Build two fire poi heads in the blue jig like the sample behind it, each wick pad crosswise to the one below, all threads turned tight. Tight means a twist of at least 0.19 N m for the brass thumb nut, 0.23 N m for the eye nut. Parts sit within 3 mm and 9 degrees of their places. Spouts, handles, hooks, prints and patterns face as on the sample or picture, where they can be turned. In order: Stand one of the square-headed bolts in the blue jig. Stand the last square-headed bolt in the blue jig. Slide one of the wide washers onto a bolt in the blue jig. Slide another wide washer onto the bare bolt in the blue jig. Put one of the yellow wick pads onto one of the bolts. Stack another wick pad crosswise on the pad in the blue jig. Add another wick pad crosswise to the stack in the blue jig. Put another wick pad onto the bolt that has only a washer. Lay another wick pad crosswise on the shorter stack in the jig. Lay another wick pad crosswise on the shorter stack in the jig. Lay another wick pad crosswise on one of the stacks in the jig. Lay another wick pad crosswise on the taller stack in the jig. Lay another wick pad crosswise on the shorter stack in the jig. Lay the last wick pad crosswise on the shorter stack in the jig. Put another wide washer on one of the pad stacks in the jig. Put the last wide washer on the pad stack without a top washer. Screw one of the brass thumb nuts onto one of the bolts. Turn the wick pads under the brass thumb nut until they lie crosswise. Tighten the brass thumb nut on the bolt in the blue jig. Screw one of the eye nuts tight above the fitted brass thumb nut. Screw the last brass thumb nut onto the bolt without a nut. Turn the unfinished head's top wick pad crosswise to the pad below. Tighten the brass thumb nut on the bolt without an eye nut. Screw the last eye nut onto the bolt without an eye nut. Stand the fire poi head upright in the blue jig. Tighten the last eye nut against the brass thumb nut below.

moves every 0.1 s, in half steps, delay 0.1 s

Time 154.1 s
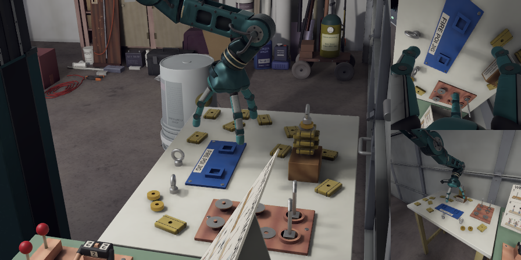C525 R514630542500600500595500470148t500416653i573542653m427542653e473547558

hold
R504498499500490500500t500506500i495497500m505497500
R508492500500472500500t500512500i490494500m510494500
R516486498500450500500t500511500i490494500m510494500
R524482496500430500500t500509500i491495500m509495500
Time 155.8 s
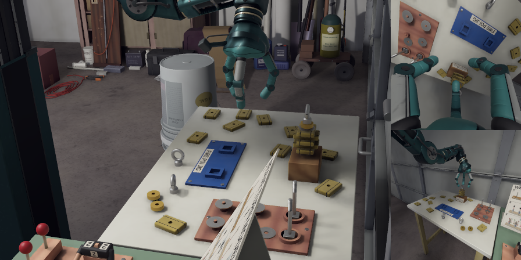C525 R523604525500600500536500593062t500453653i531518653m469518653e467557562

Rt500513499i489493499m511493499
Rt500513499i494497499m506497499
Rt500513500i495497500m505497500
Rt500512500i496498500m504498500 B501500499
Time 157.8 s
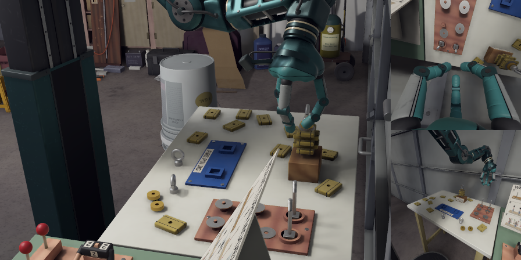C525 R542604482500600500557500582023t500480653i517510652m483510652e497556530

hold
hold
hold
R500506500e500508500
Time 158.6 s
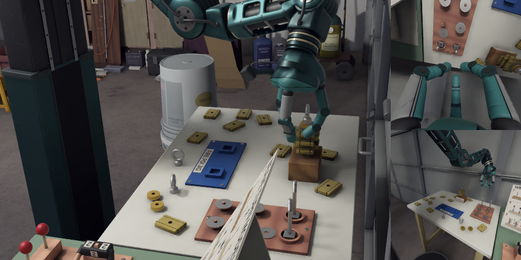C525 R543610482500600500557500582023t500480653i517510652m483510652e497560530

R498548501e500544500
R500542500e500542500
R500538500e500542500
R500536500e500540500
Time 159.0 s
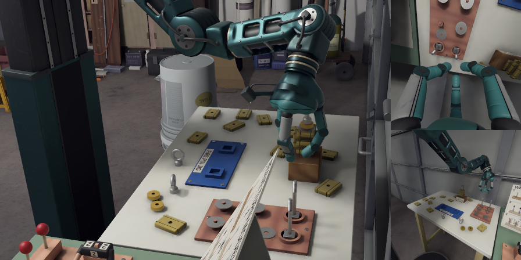C525 R543620482500600500557500582023t500480653i517510652m483510652e496570530

R500526500e502538499
hold
hold
hold
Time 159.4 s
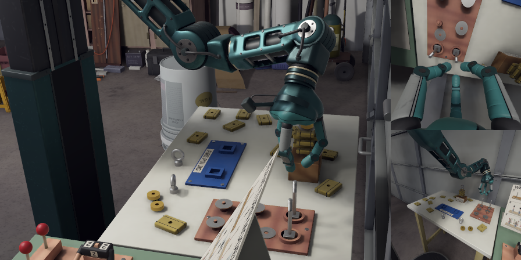C525 R543624482500600500557500582023t500480653i517510652m483510652e497577530

hold
hold
R500516500500498500500
R499532503500496500500
R499538503500494500500
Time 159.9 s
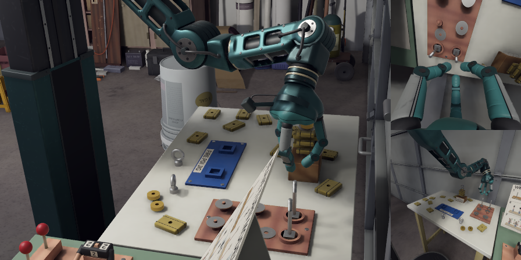C525 R543626482500600500556500583023t500480653i517510652m483510652e496577530

R499534503500494500500
R499530503
R500528500
R500526500
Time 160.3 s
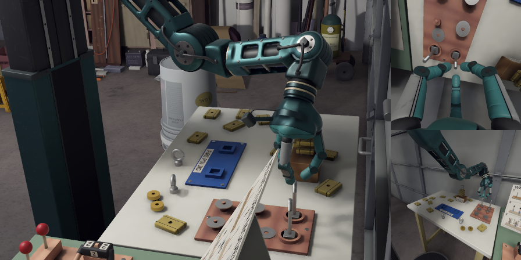C525 R542632482500600500553500585023t500480653i517510652m483510652e495578531

R500524500
R500520500
R500512500
R500506500
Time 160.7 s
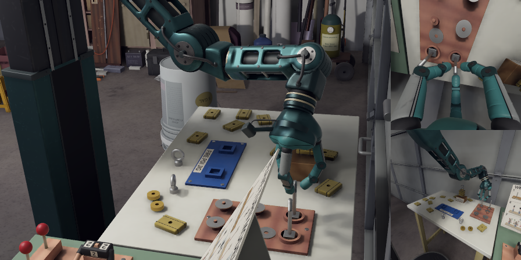C525 R543638482500600500553500585023t500480653i517510652m483510652e495578531

hold
hold
hold
Rt500505500i496498500m504498500
hold
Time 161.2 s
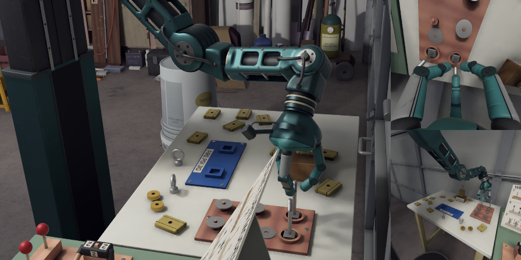C525 R543638482500600500553500585023t500481653i517510652m483510652e495579531

Rt500505500i496498500m504498500
Rt500505500i496497500m504498500
Rt500505500i496498500m504498500
Rt500505500i496497500m504498500
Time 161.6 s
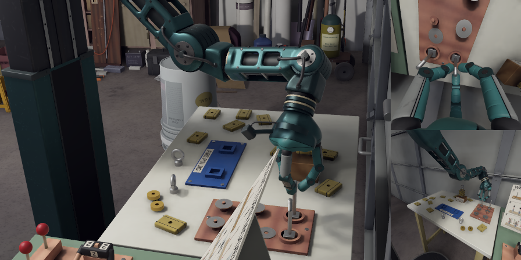C525 R543638482500600500553500585009t500488653i511507653m488507652e495579531

Rt500506500i495497500m504497500
Rt500506500i495497500m505497500
Rt500503498i497498498m504498498
Rt500508495i489494493m511494493
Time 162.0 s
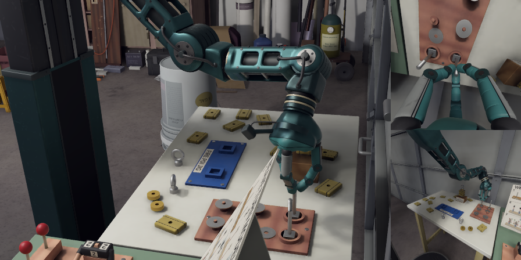C525 R543638482500600500553500585004t500491654i509505654m490506654e495579531

Rt500514491i483490487m518490487
Rt500516490i481489486m519489486
Rt500515491i482490487
hold
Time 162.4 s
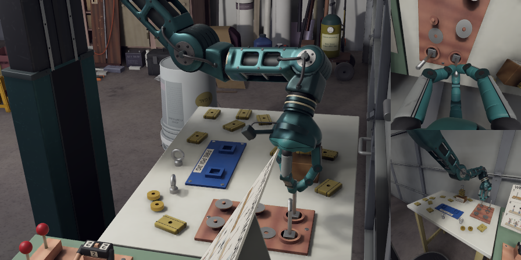C525 R543639482500600500553500585002t500493652i508505652m491505652e495579531

Rt500509495i488493492m513493492
hold
hold
R500482500
R499464503500498500500
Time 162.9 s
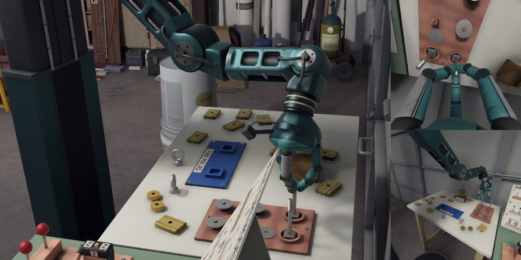C525 R543638482500600500553500585002t500492652i508505652m491505652e495579531

R494462519500490500500
R485468541500482500500t500511494i486492491m514492491
R472476570500468500500t500512493i485491490m516491490
R465480591500458500500t500514492i483490488m518490488
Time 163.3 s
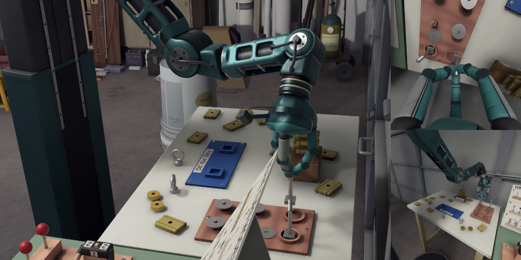C525 R540630490500600500542500591002t500492652i508505652m491505652e490586537

R462486604501452502500i482490488m519489488
R462490604500448500500m519489487
R462494604500446500500i482490488
R462496602503446501500
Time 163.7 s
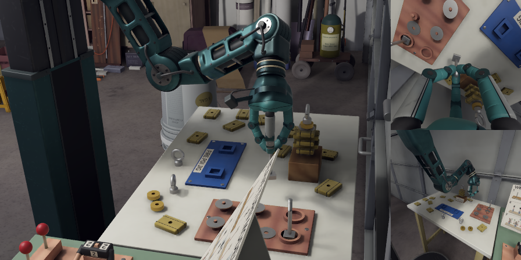C525 R532628512500600499505501600002t500493652i508505652m491505652e476598550

R463498601503444501500
R463500601502442499500
R465500600500442500500
R464502598500442500500
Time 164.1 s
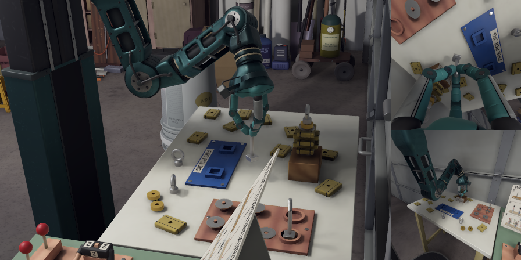C525 R525628531500600500469501595002t500493652i508505652m491505652e464602558

R466506598503440501500
R467510595503438501500
R467512590503438501500
R470516582502444499500
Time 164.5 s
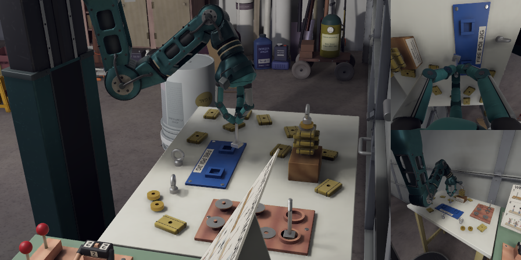C525 R517629552500600499431501572002t500493652i508505652m491505652e450605563

R477522561502458499500
R487524540503472501500
R494516519503486501500
hold
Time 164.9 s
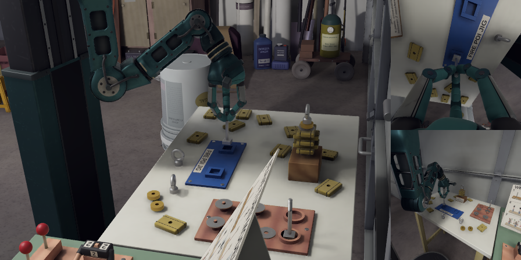C525 R513634564500600500413500550002t500493652i508505652m491505652e439605562

hold
hold
R496502506489496492500
R491506513477492485500
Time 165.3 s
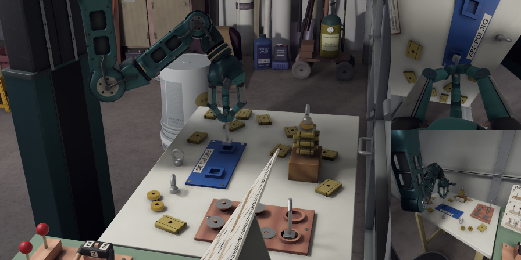C525 R513634564501600500413501550002t500493652i508505652m491505652e439605562

R488510517471494483500
R490512516474498484500
R496510509483500488500
R499508503
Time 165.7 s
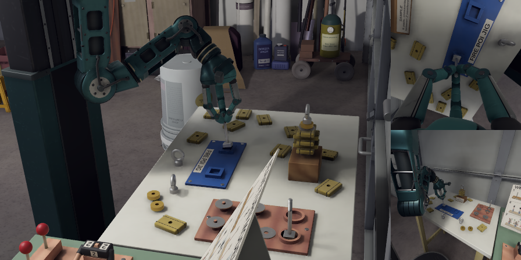C525 R511636566513597480413521544002t500493652i508505652m491505652e432605558

R501506502
R497504504
R496502509
R494500510i482491488
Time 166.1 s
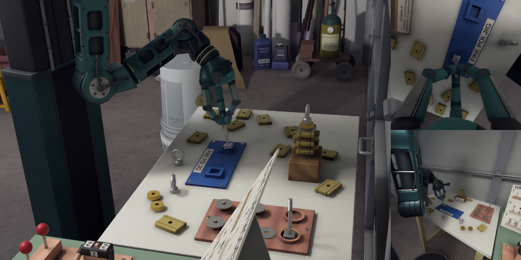C525 R511637567513597480413521544002t500493652i508505652m491505652e432605558

R495500512
R496500509i482491488
R499504503503500501500i482491488
R503506496506500504500i482491488
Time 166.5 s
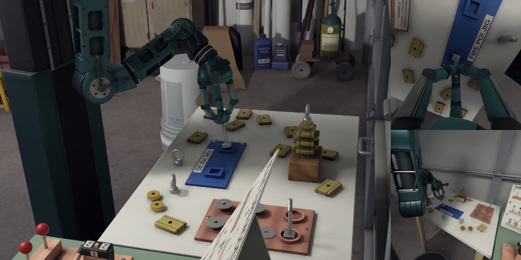C525 R510637569513597480413521544002t500493652i508505652m491505652e432605557

R505506488513500509500i482491488
R509502482519500511500i482491488
R512502479521498512500i482491488
R512502479521498510500i482491488
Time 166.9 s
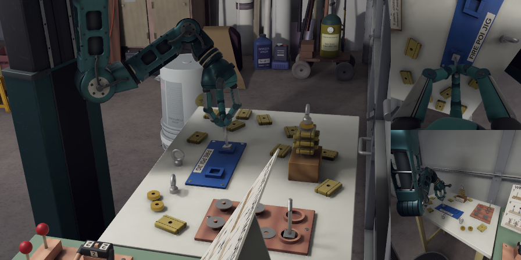C525 R511639566506600492412509546002t500493652i508505652m491505652e433605560

R510500484515500508500i482491488
R506500490510500506500i482491488
R502500495505500502500i482491488
Ri482491488
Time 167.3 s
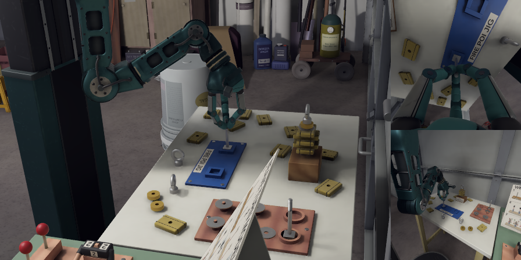C525 R513639564502600501411501546002t500493652i508505652m491505652e435605561

Ri482491488
Ri482491488
R500500500t500510495i486493492m515492491
Rt500504498i495498497m505497497
Rt500499500i501500500m499500500
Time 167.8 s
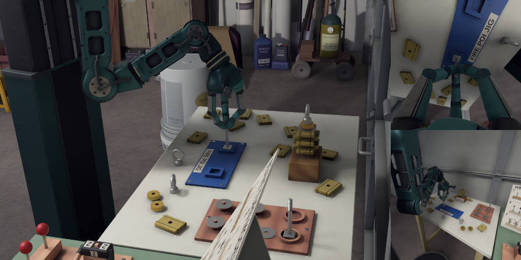C525 R513639564502600501411502546002t500492652i508505652m491505652e435605562

Rt500499500
Rt500498500i501501500m499501500
Rt500498499i502501499m498501499
Rt500493499i505503499m495503499
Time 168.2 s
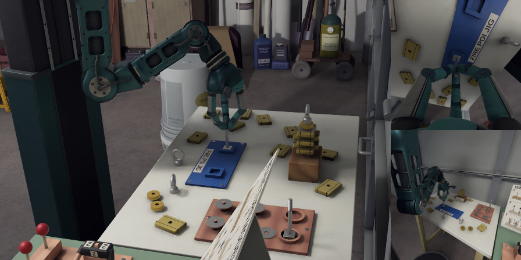C525 R513639564502600501411502546007t500490653i510506652m489507653e435605562

Rt500492500i506504500m494503500
Rm496502501
hold
hold
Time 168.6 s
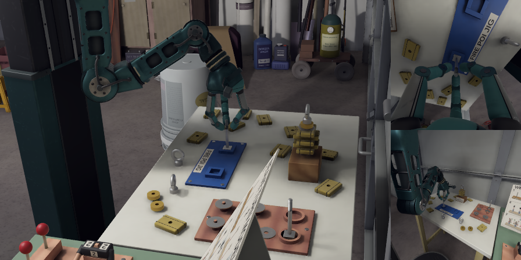C525 R513639564502600501411502546021t500482652i516509652m483510653e435605562

hold
R499478498t500499500
R503454492501504502500i501500500
R510444466501514502500
R518446437499524503500
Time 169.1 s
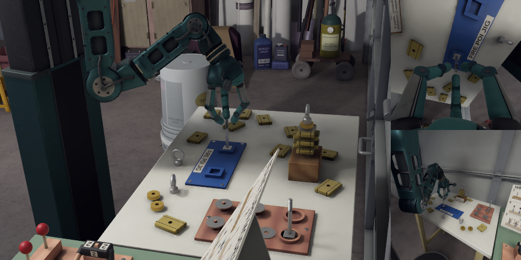C525 R513633562502600501412501548022t500481652i516509652m483510653e437605562

R525456411499532503500
R529470396500534500500
R529482389500536500500
R529488387498534501500
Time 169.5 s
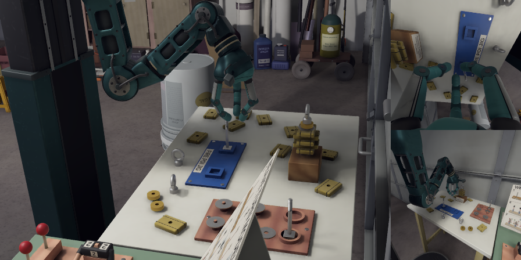C525 R518624543502600502426500567022t500481652i517510652m483510653e449605562

R529492385498532501500
R531496384498530501500
R533500383498526501500
R532504381498524501500
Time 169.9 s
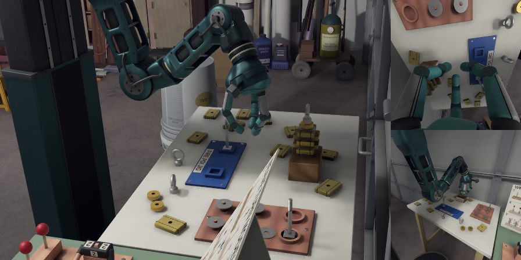C525 R524623519501600501443499582022t500481652i517510652m483510653e462603555

R532506381498522501500
R532508381498520501500
R532510381498518501500
R532514381497518499500
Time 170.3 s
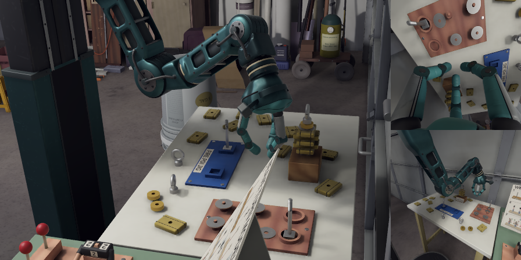C525 R532625490499600502458498591022t500481652i517510652m483510653e476595539

R531516388496514500500
R529518398496512500500
R523520421497508499500
R516520447499506498500
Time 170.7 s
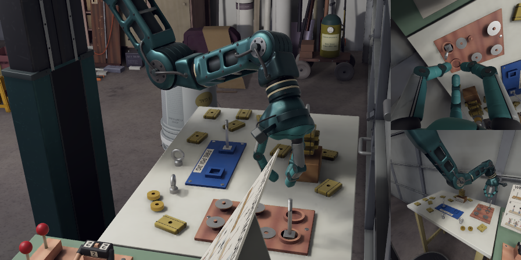C525 R537628469499600501467499594022t500481652i517510652m483510653e483586527

R510514475
hold
hold
hold
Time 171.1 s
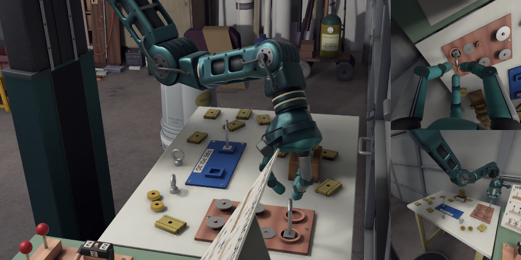C525 R538630465500600501468499595022t500481652i517510652m483510653e484584525

hold
R498508501498500501500
R496516500498502501500
R498522501
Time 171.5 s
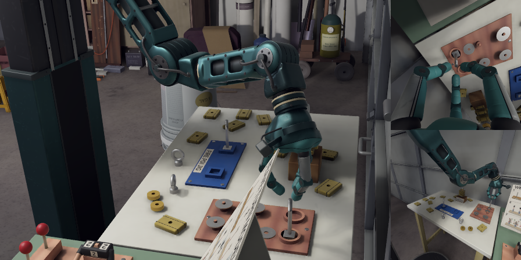C525 R538631465499600500468500595022t500481652i517510652m483510653e484584525

R500524500
R500526500
R500524500499500498500
R500520500
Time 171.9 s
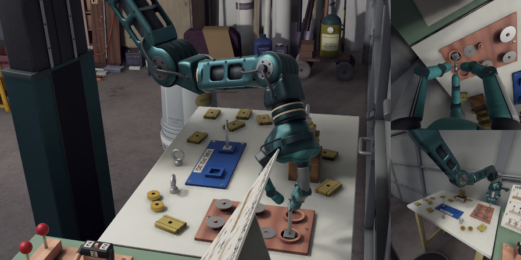C525 R538636465499600500469500595022t500481652i517510652m483510653e483585526

R500512500
R500506500
hold
hold
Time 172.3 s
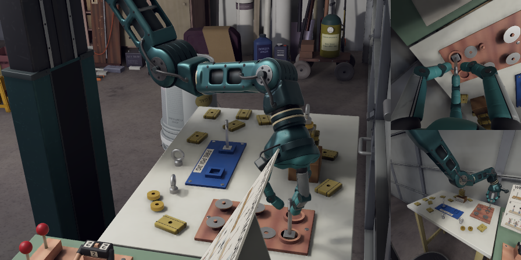C525 R538638465500600500469500595022t500481652i517510652m483510653e483585526

hold
Rt500505500i496498500m505497500
hold
Rt500505500m505497499
Rt500505500i496498500m505497499
Rt500505500i496498500m505497500
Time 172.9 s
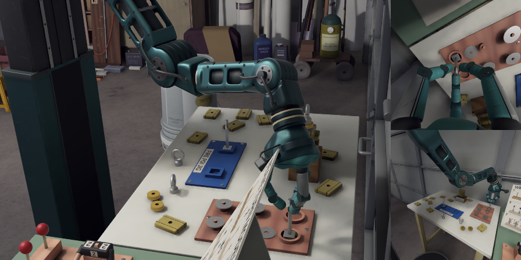C525 R538638465500600499469501595013t500486652i514508652m488507653e483585526

Rt500505500i496498500
Rt500505500i496498500m504498500
Rt500502498i497498498m504498497
Rt500507495i490494493m511494492
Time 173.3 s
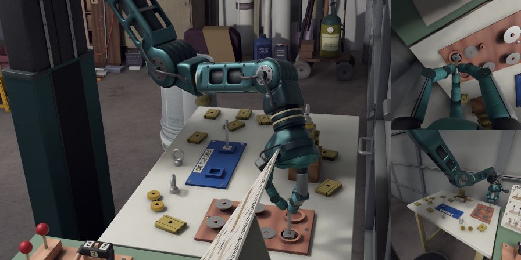C525 R538638465500600499469501595005t500490653i511506653m491505653e483585526

Rt500513492i483490489m517490488
Rt500514492i482490488m518490488
hold
hold
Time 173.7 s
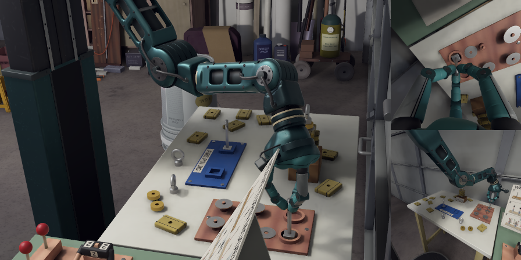C525 R538638465500600499469500595002t500492651i510506652m493504651e483585526

R498482501
R497466504
R489462519
R479466542501502502500
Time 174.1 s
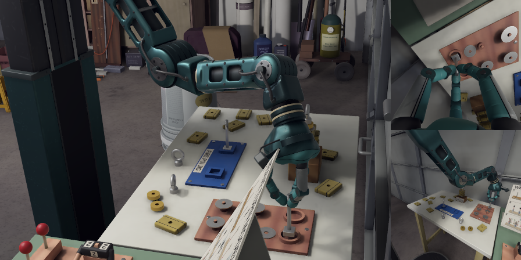C525 R538635466500600499469501595002t500492651i510506652m493504651e483585526

R464474572501504502500
R452478596500506500500
R444486611500506500500
R443490614
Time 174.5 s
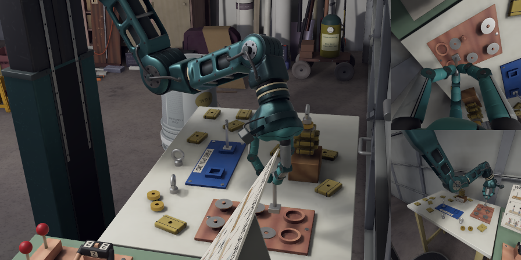C525 R531629479500600499471501596002t500492651i510506652m493504651e476593535

R442496616503504501500
R441500614
R441504614503500501500
R443508614501496502500
